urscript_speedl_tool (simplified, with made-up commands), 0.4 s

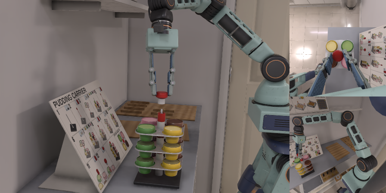R 58 182 1011, 3 94 -34, -100 0 -10, 35. Base. Camera 474, 1 20 98, 100 -3 0

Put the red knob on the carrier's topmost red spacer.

speedl(in_tool([-0.002, -0.003, 0.022, 0.00, 0.00, 0.00]), a=5)
rq_move(207)
set_base([0.000, 0.000, 0.000])
